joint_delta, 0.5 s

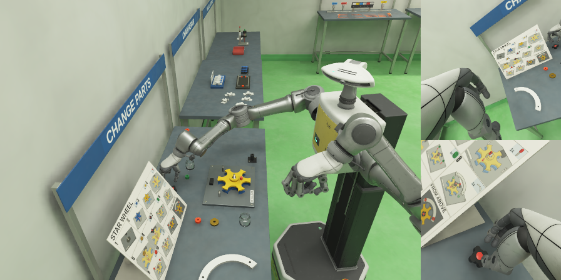R joints 73 24 -64 62 52 -58 40, 846 -39 81, -1 0 -100, 96 28 -1, 24, tips 15 31 134, 26 70 135, 7 71 135, -11 43 72. L joints -1 96 53 117 102 -101 33, 417 508 473, 0 0 -100, -100 0 0, 33, tips 14 -17 124, 16 -84 126, 6 -47 80, -11 -44 71. Torso joints 733. Base. Camera 696 1084 1070, -4 -83 -56, -100 8 -5

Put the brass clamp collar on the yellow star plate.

R505495492482495509510499t500499500i500500500m500500500r500500500 L500500500500500500500499t501500500i500500500m500500499r500500499 B500500500
